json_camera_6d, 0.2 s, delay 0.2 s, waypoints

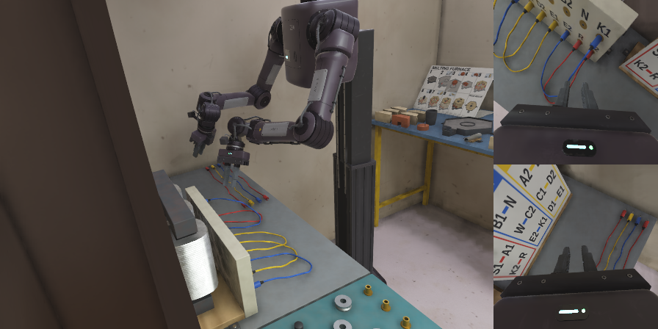R -209 -50 1419, -32 73 61, 53 -40 75, 22. L -63 69 1202, -15 99 -4, -85 -11 51, 22. Base. Camera 1485, -12 -92 -38
{"right": {"position": [-0.209, -0.050, 1.419], "rotation": [-0.788, -0.558, 0.258, 0.527, -0.396, 0.752], "gripper": 0.022}, "left": {"position": [-0.063, 0.069, 1.202], "rotation": [-0.503, -0.113, -0.857, -0.850, -0.111, 0.514], "gripper": 0.022}, "base": [0.000, 0.000, 0.000]}

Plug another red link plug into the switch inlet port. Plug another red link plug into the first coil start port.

{"right": {"position": [-0.215, -0.051, 1.434], "rotation": [-0.789, -0.554, 0.265, 0.528, -0.391, 0.754], "gripper": 0.022}, "left": {"position": [-0.069, 0.064, 1.214], "rotation": [-0.515, -0.121, -0.849, -0.843, -0.108, 0.527], "gripper": 0.022}, "base": [0.010, -0.049, -0.094]}
